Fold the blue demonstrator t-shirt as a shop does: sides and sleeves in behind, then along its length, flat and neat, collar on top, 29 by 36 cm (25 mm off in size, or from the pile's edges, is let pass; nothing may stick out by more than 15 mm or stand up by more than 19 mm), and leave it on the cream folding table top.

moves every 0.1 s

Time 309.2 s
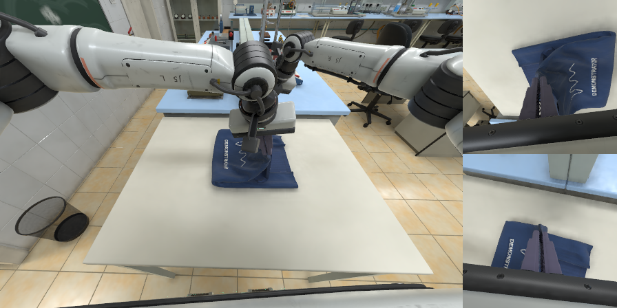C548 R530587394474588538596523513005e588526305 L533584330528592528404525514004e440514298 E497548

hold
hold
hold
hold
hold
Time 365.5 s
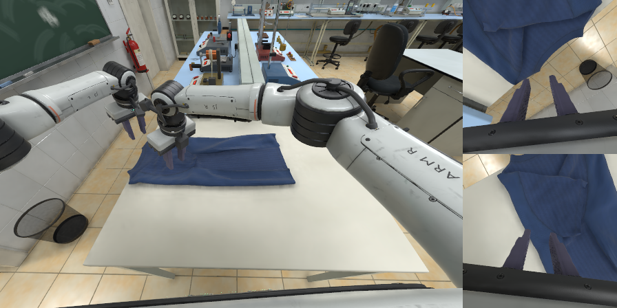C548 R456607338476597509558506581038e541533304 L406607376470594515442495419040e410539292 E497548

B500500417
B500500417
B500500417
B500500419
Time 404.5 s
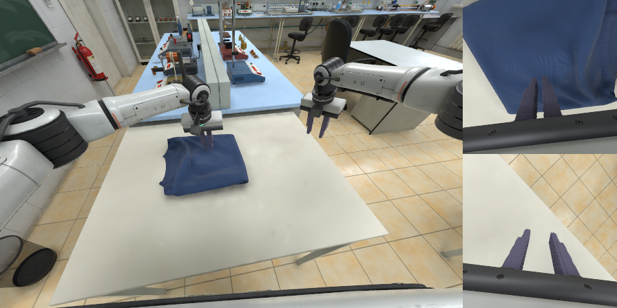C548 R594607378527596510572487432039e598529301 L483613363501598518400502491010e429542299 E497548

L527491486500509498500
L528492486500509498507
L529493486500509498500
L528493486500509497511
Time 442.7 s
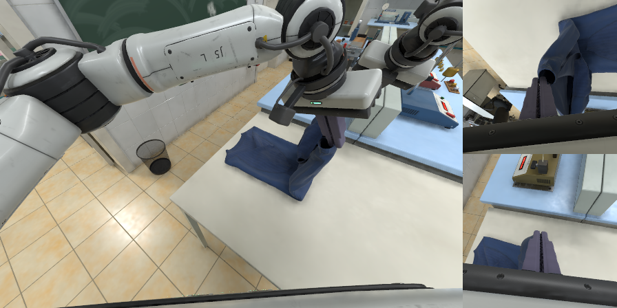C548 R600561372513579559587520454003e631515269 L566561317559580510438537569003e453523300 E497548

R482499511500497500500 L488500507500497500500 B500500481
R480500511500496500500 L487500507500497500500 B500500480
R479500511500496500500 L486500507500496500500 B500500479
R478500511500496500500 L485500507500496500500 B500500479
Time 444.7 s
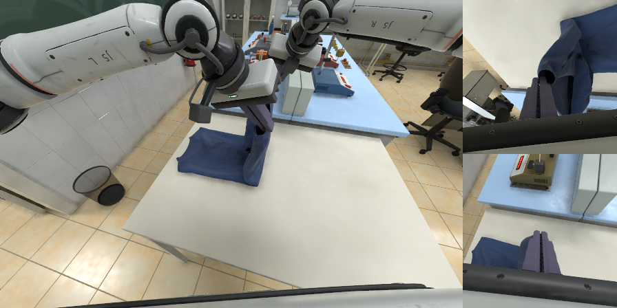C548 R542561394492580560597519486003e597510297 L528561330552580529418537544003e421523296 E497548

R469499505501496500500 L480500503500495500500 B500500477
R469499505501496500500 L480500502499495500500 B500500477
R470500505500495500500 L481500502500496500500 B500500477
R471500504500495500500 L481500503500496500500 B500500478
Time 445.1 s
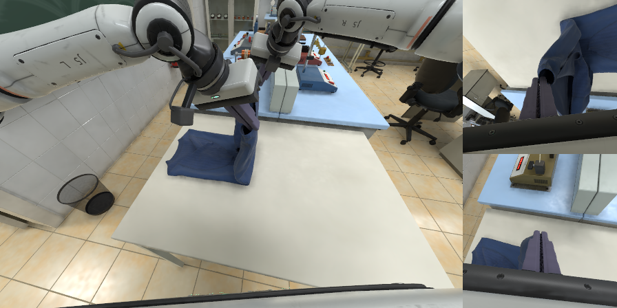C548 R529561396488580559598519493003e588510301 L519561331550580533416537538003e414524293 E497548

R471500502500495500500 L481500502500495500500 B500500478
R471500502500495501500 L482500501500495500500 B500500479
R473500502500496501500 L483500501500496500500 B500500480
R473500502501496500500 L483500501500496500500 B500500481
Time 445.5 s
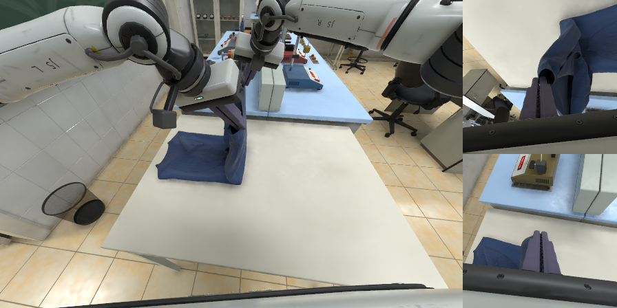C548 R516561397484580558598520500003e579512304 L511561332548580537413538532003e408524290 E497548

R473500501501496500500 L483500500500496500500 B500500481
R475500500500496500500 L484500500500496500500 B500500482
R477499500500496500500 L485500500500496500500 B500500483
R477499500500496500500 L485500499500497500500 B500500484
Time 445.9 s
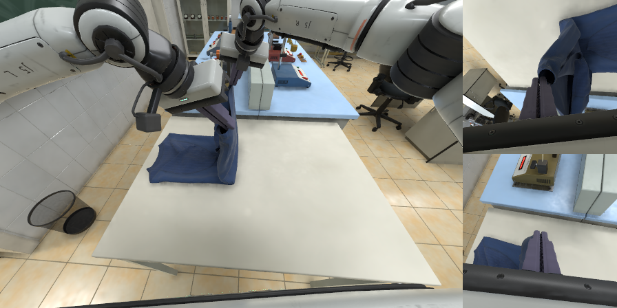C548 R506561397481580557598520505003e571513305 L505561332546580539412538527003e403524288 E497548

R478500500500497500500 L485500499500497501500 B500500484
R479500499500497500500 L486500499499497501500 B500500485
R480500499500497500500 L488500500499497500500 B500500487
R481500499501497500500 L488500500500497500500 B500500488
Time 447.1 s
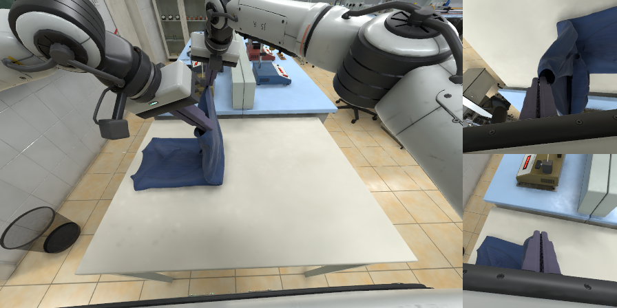C548 R484561396474580554597519517003e552516305 L491561331541580544409537517003e394525280 E497548

R494500500 L496500500500499500500
R495500500 L497500499500499500500
R497500499500499500500
R498500499 L499499500
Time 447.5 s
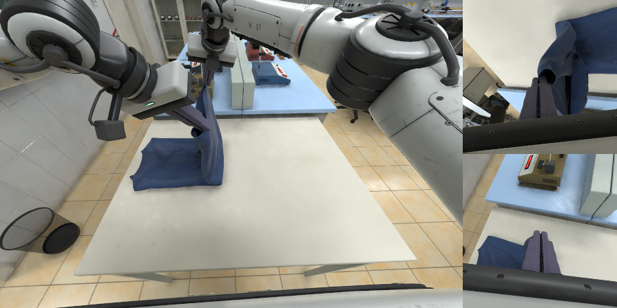C548 R482561396474580554596520518003e550516304 L489561331540580544409537516003e393525279 E497548

hold
hold
hold
hold
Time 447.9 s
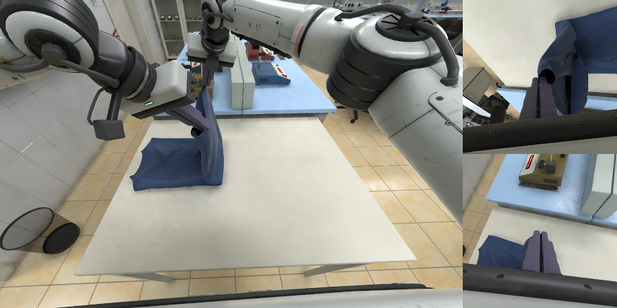C548 R482561396473580554596520519003e550516304 L489561331540580544409537516003e393525279 E497548

hold
hold
hold
hold
hold
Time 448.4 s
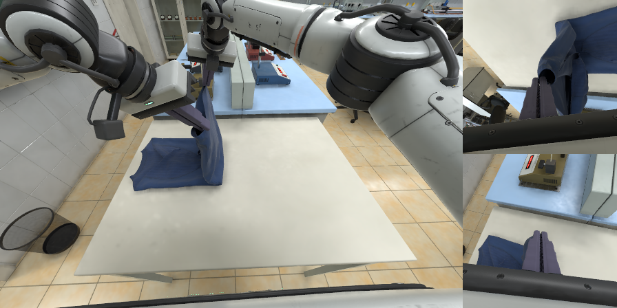C548 R482561396473580554596520519003e550516304 L489561331540580544409537516003e393525279 E497548

hold
hold
R513502501500501499500 L512502501499500500500
R526504501499501498500 L525504501498500499500
R532505502499501499500 L531506502498501499500
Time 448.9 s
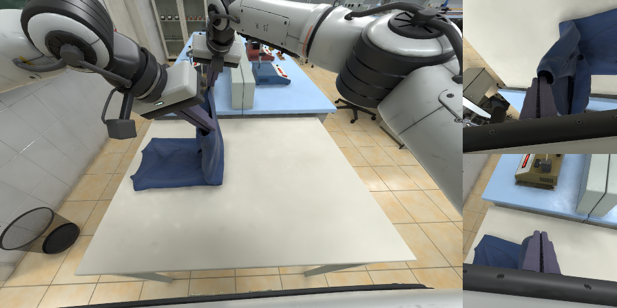C548 R487562396475580554597518518003e555516305 L495562331541580543409538515003e397525282 E497548

R530506502499502499500 L529506502498501499500
R528507501499502498500 L528507502498500499500
R528507501499501498500 L528507501498500499500
R529507502499501498500 L528507501498501499500
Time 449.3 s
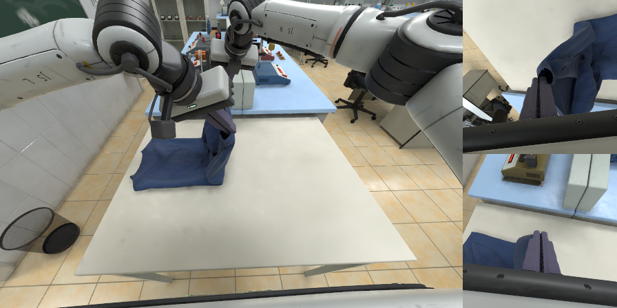C548 R500565397478581554597516515003e566516306 L507565332542581540409540514003e407525290 E497548

R529508502499502498500 L527507502498501499500
R527508501499502498500 L526508502498501499500
R526509501499502498500 L526509502498501499500
R525511502499501498500 L526511501498500498500
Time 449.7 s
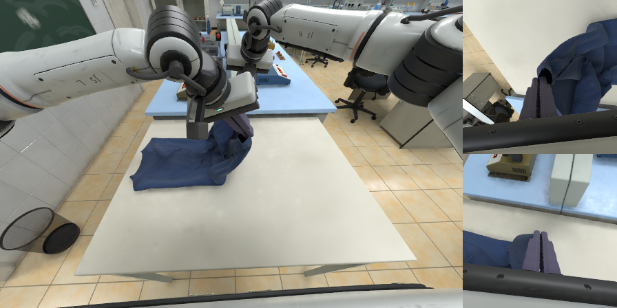C548 R512568398482583553598514512003e574516306 L519568333543582537410541514003e417526295 E497548

R524514502498501498500 L524514501498500498500
R524517502498501498500 L522516502498501498500
R523518502498501498500 L522517502498501498500
R522518502498501498500 L523518501498500498500
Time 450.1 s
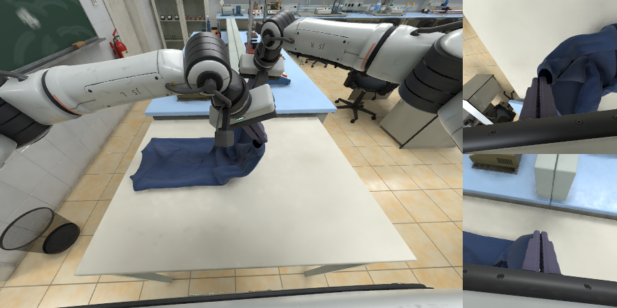C548 R523575399485585551599511511003e580519305 L529575334546582533411544513003e425530298 E497548

R522519501498501498500 L523518502498500498500
R522519502498501498500 L522519502498501498500
R521520502 L521520502498501498500
R521520501498501499500 L521520502
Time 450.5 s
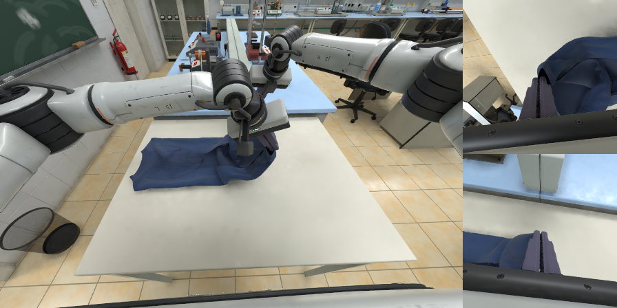C548 R531583399488586549599509509003e584523305 L538583335548582531412546513003e433535300 E497548

R521520501498501498500 L520520501498500499500
R521520502498501498500 L520520501498501498500
R519520502498501498500 L519519502498501498500
R517520501 L517520501498500498500
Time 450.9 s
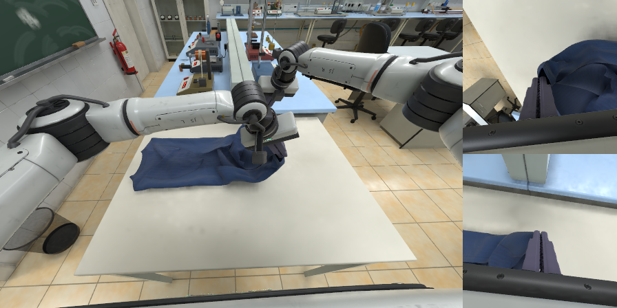C548 R541593400491588547599506508003e587527305 L548593335550582527414549512003e441541301 E497548

R516522501499501498500 L515521501498500499500
R515522501 L515522501498500499500
R514522501499501499500 L515521502
R515522501499501498500 L513522501499500499500
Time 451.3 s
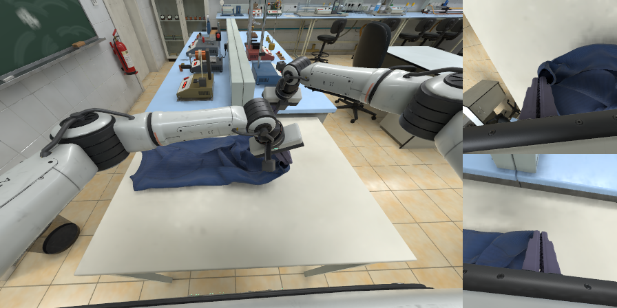C548 R548602401493589545600505506003e589532305 L555602336551582525414550510003e448546300 E497548

R514522501499501498500 L513522501498500499500
R513522502 L513522501498500499500
R513523501499501499500 L513522501498500499500
R513523501499501498500 L513523501498500499500
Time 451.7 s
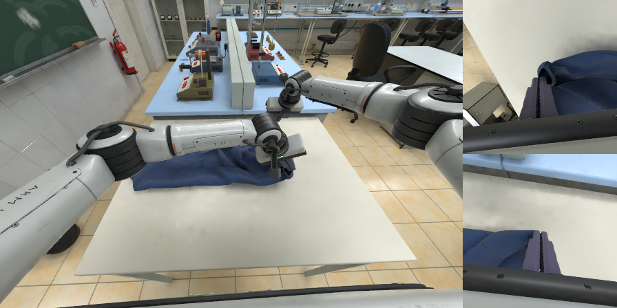C548 R554613401496590544600503505003e589537305 L560612336552582522415552509003e454552299 E497548

R512523501499500498500 L512523501
R512523501499500499500 L511523502499500499500
R511521501499501499500 L511521501498501499500
R507513500 L507513500
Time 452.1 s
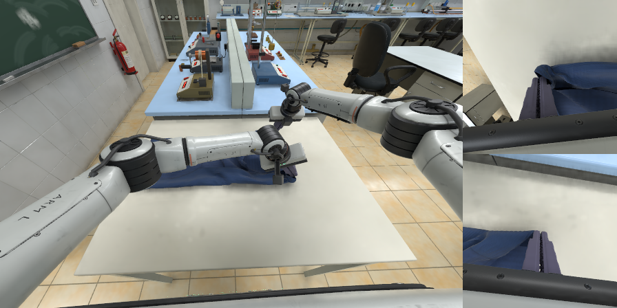C548 R559623402498591542600501504003e587543305 L566623337553582519415553508003e460557296 E497548

L502504500500500499500
R501500500 L500500500
hold
hold
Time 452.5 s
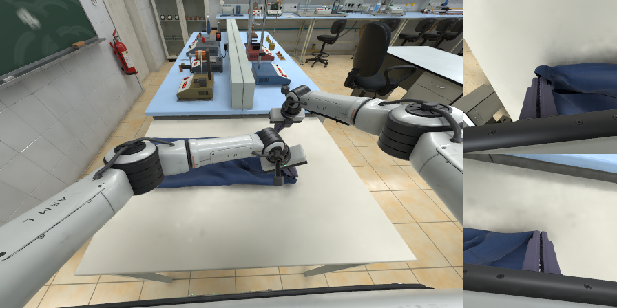C548 R560624402498591542600500504003e587543305 L566624337554582519416553508003e461558296 E497548

hold
hold
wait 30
R503506501 L502506499501500499500
R507513501 L504511499501500498500
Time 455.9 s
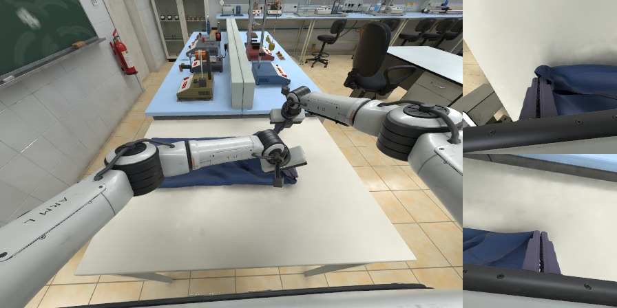C548 R561625402498591542600500504003e587544305 L567625337555581520416554509003e461559296 E497548

R507514501 L505511499501500498500
R507511502500500500507 L505508500501501498508
R506506501 L505504499
R506502500500500500517 L504500500500500500518
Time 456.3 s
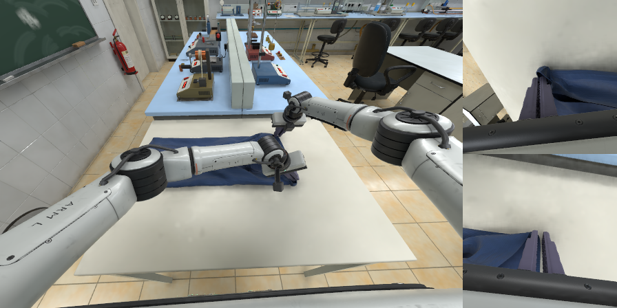C548 R564629402498591542600500504019e586547305 L569628336557580520418556510003e462561295 E497548

R506500500 L504497500
R504500500 L504496500
hold
R501500500
hold
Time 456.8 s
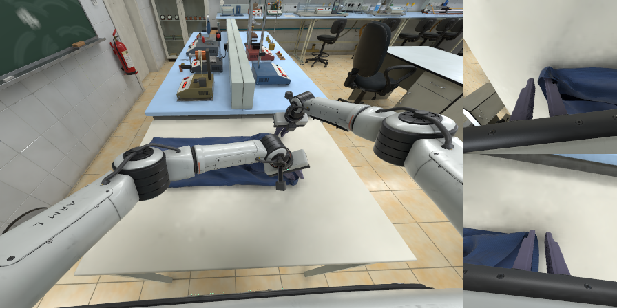C548 R565629402498591542600500504020e587547305 L570627337556580520417556510021e464561295 E497548

R501498500500500500503 L500499500
R502491500 L500491500501500500500
R503481501 L500481500501499501503
R504474500 L500474499
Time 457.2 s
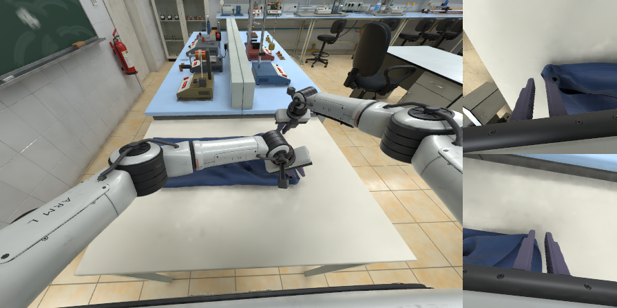C548 R566624403498591542600500504022e589545304 L570621337556580522417555509021e463558296 E497548

R505471500500500500505 L500471500501500502505
R505471500 L500472500
R503474500 L499474499500500501500
R502481496498499501500e505486499 L492481498501499501500
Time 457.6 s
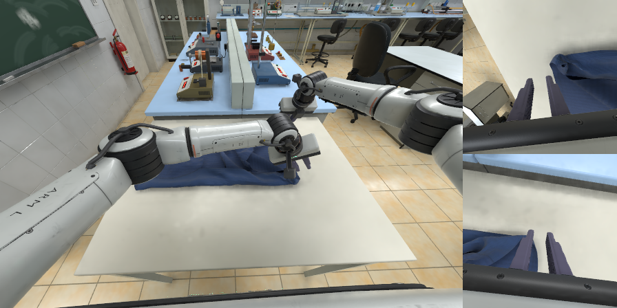C548 R568612402498591542600501504025e593538304 L570609336554581523416553510026e462551298 E497548

R500488493496499502500 L484487497502499502500
R499491491495499503500 L480491497502500502500
R498492489495499504503 L479492496501500501500
R499492488496499503500 L477492495501500501500
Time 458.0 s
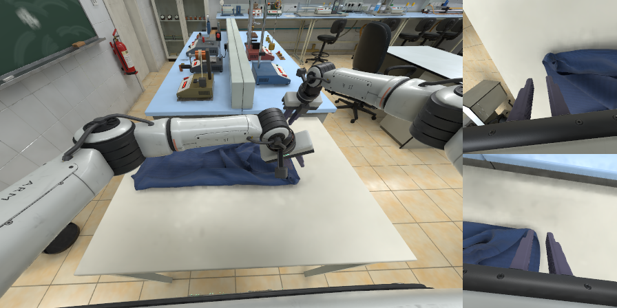C548 R568608398493593536600505505025e595535303 L561605334552582525415551510026e454547300 E497548

R499492488496499503500 L476491495502500502503
R498492487495499503500 L475492495502499502500
R499493486495499503500 L473493495501499502500
R499493485496499503500 L472492495502500501500
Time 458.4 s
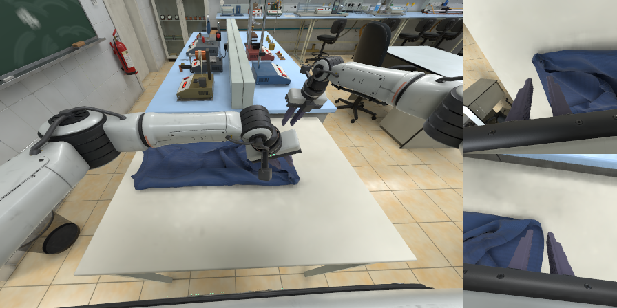C548 R567605393489595530599510506028e598533302 L551602332550582528413549511029e443544300 E497548

R499493485496499503500 L471492494502500501500
R498494484495499504503 L470493493501500502500
R498495483495499504500 L469493494501500502500
R499495483495499503500 L467493493502499502500
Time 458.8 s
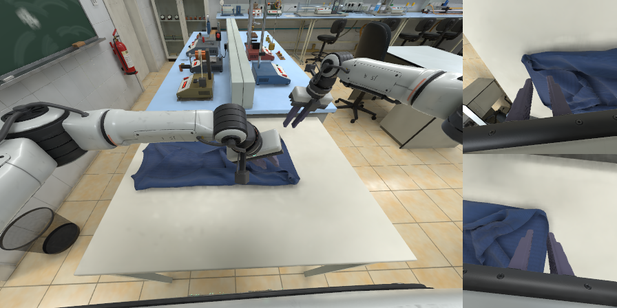C548 R567602386484596524599515507028e603531299 L538598330548582531413547512029e430542299 E497548

R498495482495499503504 L465493493
R497495482496499503500 L465493493501500502500
R498496483496499503500 L464494493502500502500
R499498489497499502500 L463494492
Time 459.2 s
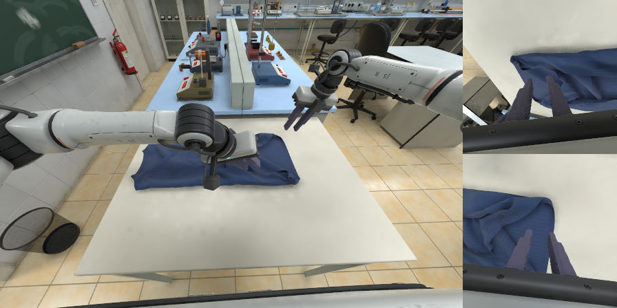C548 R566600378479596517598520507032e607530297 L520595326546582534411544513029e416539295 E497548

L461495492501499502500
L460495492501499502500
R500500500 L460495492502500502500
L459495491502500502500
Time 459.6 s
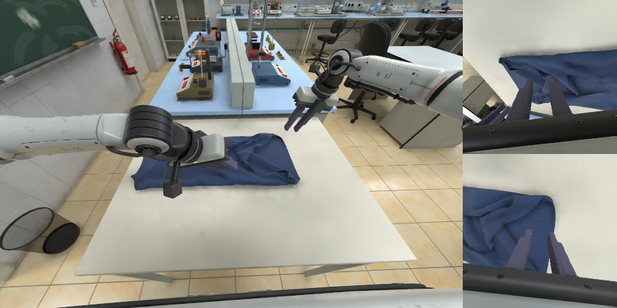C548 R566600377478596516598521508032e608530296 L502593322544582537410542514029e400537286 E497548

L457495491501500502503
L456495491501500501500
L456496491502499501500
L455497490502499502500
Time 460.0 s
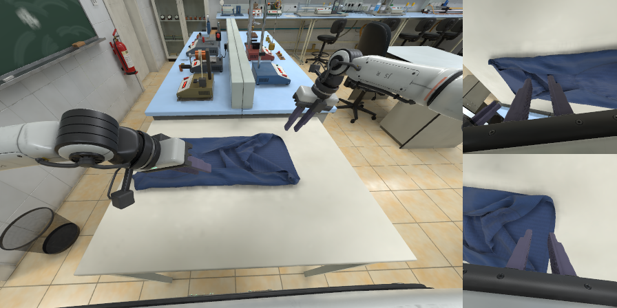C548 R566600377478596516598521508032e608530296 L483590318542582539409540514032e384536270 E497548

L457497491501500502500e472494458
L474498495
L492500498
hold
